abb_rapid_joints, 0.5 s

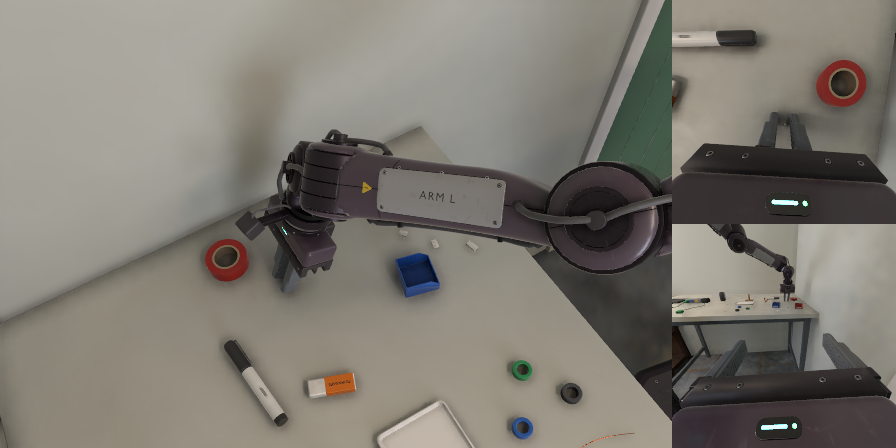R joints 61 44 -121 73 34 61 -116, 452 -83 110, -7 100 -7, 99 8 10, 110. L joints 30 51 -2 29 -42 -55 -67, 413 738 16, -8 36 -93, 98 21 0, 17. Torso joints 801. Camera -51 748 825, 54 -11 -83, -30 -95 -7
T_ROB_R: MoveAbsJ [61.4,44.2,-120.9,72.7,34.5,60.9,-116.1], vmax, fine, tool0;
T_ROB_R: g_MoveTo 110.0;
T_ROB_L: MoveAbsJ [30.1,50.9,-2.4,28.6,-42.1,-55.1,-66.9], vmax, fine, tool0;
T_ROB_L: g_MoveTo 17.3;
Set_torso [800.9];

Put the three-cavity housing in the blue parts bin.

T_ROB_R: MoveAbsJ [61.5,44.3,-121.0,72.8,34.5,60.8,-116.2], vmax, fine, tool0;
T_ROB_L: MoveAbsJ [27.1,51.9,-1.0,32.9,-45.7,-55.0,-64.1], vmax, fine, tool0;
T_ROB_L: g_MoveTo 0.2;
